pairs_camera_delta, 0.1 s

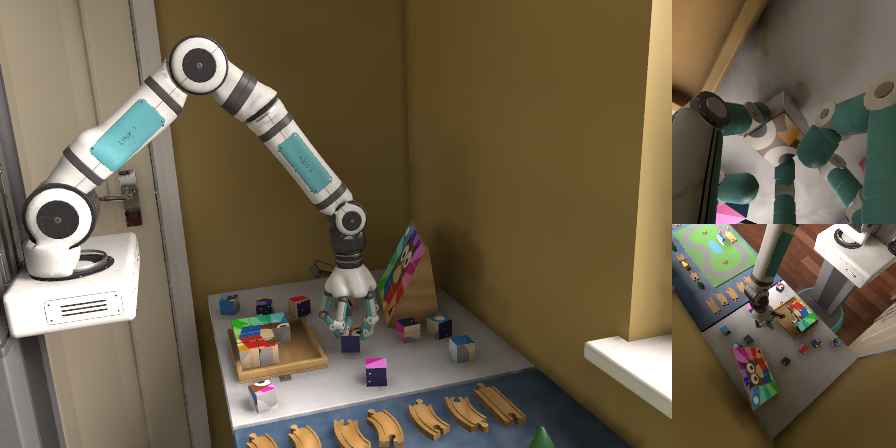R 36 227 1341, 6 96 27, 100 -4 -8, 36, tips 0 -31 147, 26 -8 108, 13 20 147, -13 20 147, -25 -8 108. Base. Camera 631, -6 -96 -27

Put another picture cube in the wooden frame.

position x=-9 y=-40 z=-10 rotation rx=+0.7 ry=-3.8 rz=-0.7 grip=-15 thumb thumb_x=+0 thumb_y=+13 thumb_z=-5 index index_x=+0 index_y=+0 index_z=+0 middle middle_x=-2 middle_y=-8 middle_z=-3 ring ring_x=+3 ring_y=-9 ring_z=-4 little little_x=+0 little_y=+0 little_z=+0 | base forward=+0 left=+0 turn_left=+0.0
